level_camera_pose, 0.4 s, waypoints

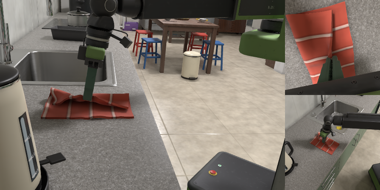R -138 308 771, -15 98 -11, 13 -9 -99, 4. Camera 1261, 2 36 93, 100 -6 0
R466577443485598489513491401004

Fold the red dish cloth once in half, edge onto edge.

R468575430476595481514484402000
